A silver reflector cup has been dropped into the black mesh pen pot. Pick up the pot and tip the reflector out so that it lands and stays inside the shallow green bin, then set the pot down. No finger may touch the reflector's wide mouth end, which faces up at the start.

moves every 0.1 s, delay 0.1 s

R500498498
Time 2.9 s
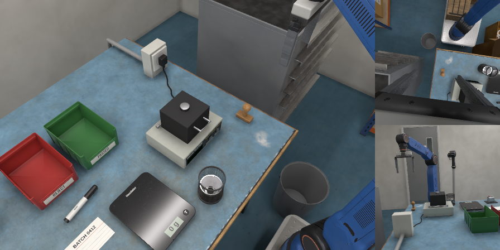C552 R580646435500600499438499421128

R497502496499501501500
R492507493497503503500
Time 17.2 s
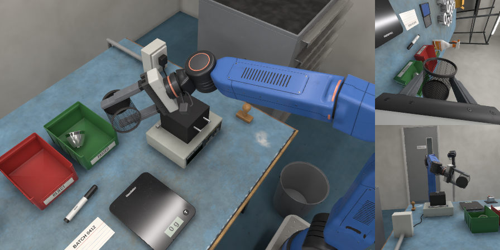C552 R453664387410538477460408504079

R544494476480500495500
R544496477481500494500
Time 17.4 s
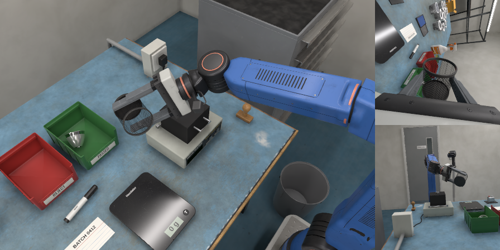C552 R461663383411537472458411517079

R544499477482500494500
R544503477482500493500
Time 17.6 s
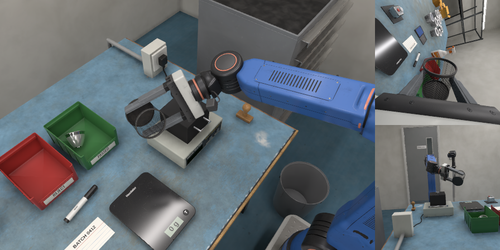C552 R470662378413536468454416529079

R543507477481500493500
R542511477481500492500
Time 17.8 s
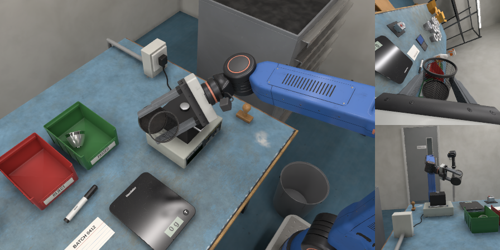C552 R479663374414536464451422540079

R541515478482500492500
R540520479482500491500
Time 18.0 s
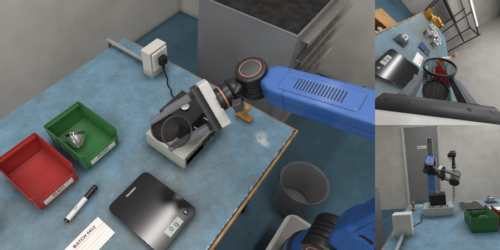C552 R486665371415535460448429548079

R537524480482500491500
R533530482482499490500
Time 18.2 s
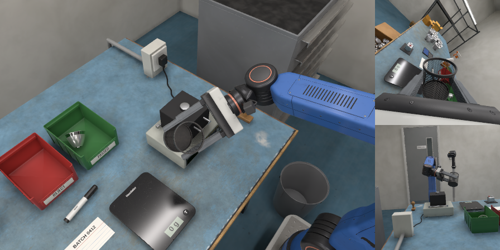C552 R496671366417534455444441558079

R530534483483499490500
R526538486483499489500
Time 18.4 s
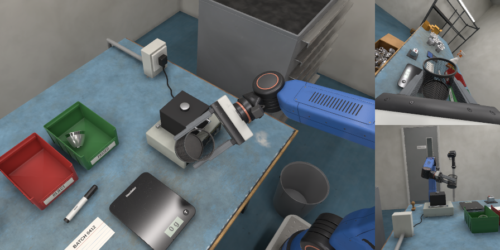C552 R502677362420533451440453565079

R523540487483500489500
R518543490484499489500
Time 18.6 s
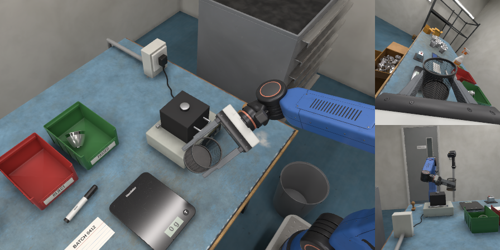C552 R506683360422533447438462569079

R515544491484499488500
R511544494486499489500
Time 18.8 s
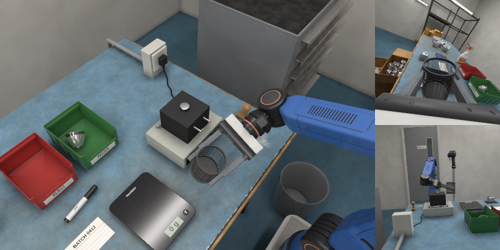C552 R511694357425532442435479573079

R508542495488499490500
R505536496492499493500
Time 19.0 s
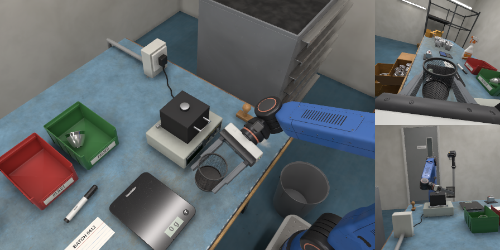C552 R513703356427531439434491574079

R503529498495500495500
R502520499498500498500
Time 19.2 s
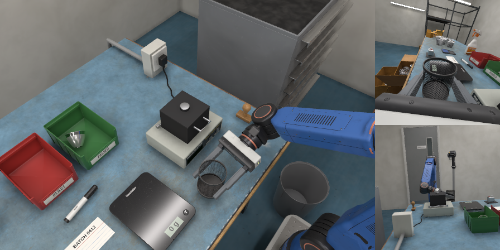C552 R514709356429531437433497574079

R500513499
R500508499
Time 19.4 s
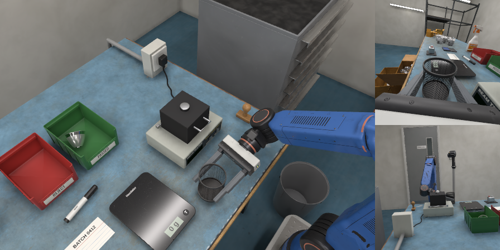C552 R514714356429531436433500574079

R500504499
R501501499
